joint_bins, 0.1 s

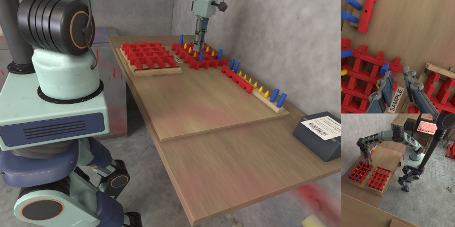R joints -52 44 -37 79 27 66 66, 533 280 981, 0 -1 -100, -81 -58 0, 22. Torso joints 362. Base. Camera 64 -506 1273, 35 73 -59, 93 -36 10

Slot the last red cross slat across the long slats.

133 133 126 119 131 132 139 41 128 128 128 128
